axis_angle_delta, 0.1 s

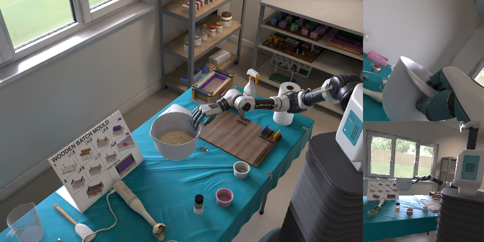R 564 -346 308, 60 21 -77, 74 20 64, 1, tips 15 39 124, 20 59 125, 4 51 125, -13 55 121, -25 71 109. Base. Camera 874 816 1434, -15 -73 -67, -98 20 0

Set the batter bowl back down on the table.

position: -0.1 0.1 -3.9; rotation: 0.08 -1.00 0.00 1.6; gripper: 0.0; thumb: 0.1 3.5 -1.8; index: 0.0 -1.5 -0.5; middle: 0.0 -0.6 -0.3; ring: 0.1 -0.5 -0.3; little: -0.2 0.1 0.1
